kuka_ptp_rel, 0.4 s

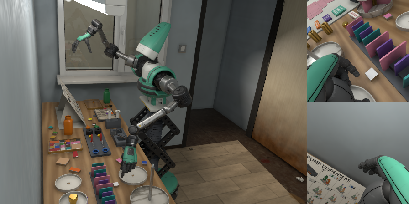R joints 109 43 -56 93 74 -108 42, 500 -202 523, 0 0 -100, 100 -1 0, 96, tips 15 -12 123, 21 106 124, 4 106 125, -13 107 122, -28 104 102. L joints 56 96 -83 96 45 -49 113, 385 634 62, 22 -6 -97, -17 -99 2, 31, tips 15 -15 125, 15 -79 125, 6 -43 74, -10 -40 66, -21 -39 60. Torso joints 297. Base. Camera 700 1792 933, -34 -87 -36, -94 33 9

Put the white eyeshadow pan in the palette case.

R: PTP_REL {A1 0.03, A2 0.11, A3 0.08, A4 0.23, A5 0.09, A6 -0.09, A7 0.12}
L: PTP_REL {A1 0.13, A2 -8.44, A3 1.02, A4 -10.79, A5 -0.29, A6 -3.71, A7 5.17}
L: GRIP(30.8)
